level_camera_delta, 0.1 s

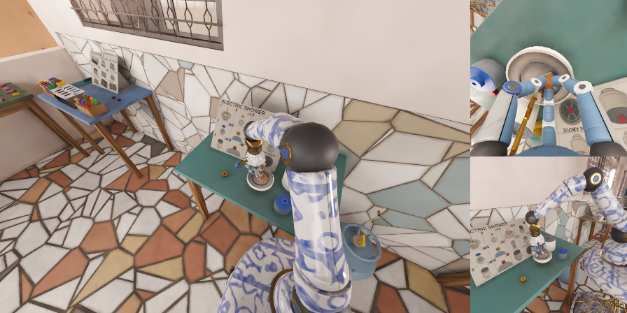R 104 628 447, 14 99 -8, 0 8 100, 8, tips 0 -12 146, 11 6 146, -10 5 146. Base. Camera 1528, 0 75 66, 100 0 0

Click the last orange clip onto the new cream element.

R500499500500500500504t500498500i501501500m498501500 B500500500
